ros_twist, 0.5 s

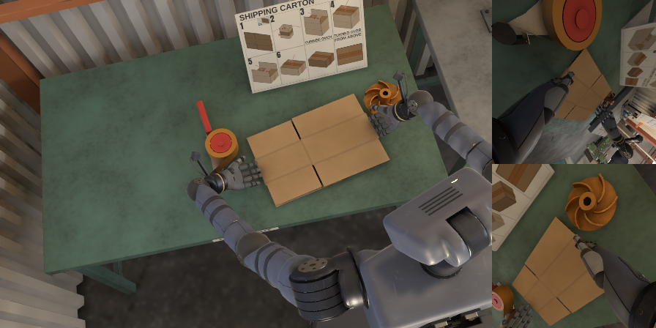R 596 -93 98, 4 92 -38, 34 -37 -87, 28, tips 56 104 74, 26 141 101, 5 154 102, -18 145 97, -40 123 85. L 562 259 117, 7 -99 10, -30 7 95, 27, tips 55 -104 74, 26 -139 102, 4 -153 102, -17 -142 101, -39 -123 86. Base. Camera -91 284 1674, 39 1 -92, -26 -96 -12

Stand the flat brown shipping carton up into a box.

right_twist: {linear: {x: 0.008, y: -0.007, z: 0.007}, angular: {x: -0.04, y: 0.05, z: 0.00}}
right_gripper: {position: 0.026}
right_thumb: {thumb_x: 0.000, thumb_y: 0.000, thumb_z: 0.000}
right_index: {index_x: 0.000, index_y: 0.000, index_z: 0.000}
right_middle: {middle_x: 0.001, middle_y: -0.003, middle_z: 0.001}
right_ring: {ring_x: 0.000, ring_y: 0.000, ring_z: 0.000}
right_little: {little_x: 0.000, little_y: 0.000, little_z: 0.000}
left_twist: {linear: {x: 0.000, y: -0.001, z: 0.014}, angular: {x: 0.09, y: 0.01, z: 0.04}}
left_gripper: {position: 0.031}
left_thumb: {thumb_x: 0.000, thumb_y: 0.000, thumb_z: 0.000}
left_index: {index_x: 0.000, index_y: -0.004, index_z: -0.004}
left_middle: {middle_x: 0.000, middle_y: 0.000, middle_z: 0.000}
left_ring: {ring_x: 0.000, ring_y: 0.000, ring_z: 0.000}
left_little: {little_x: -0.001, little_y: 0.000, little_z: -0.001}
cmd_vel: {linear: {x: 0.000, y: 0.000}, angular: {z: -0.002}}
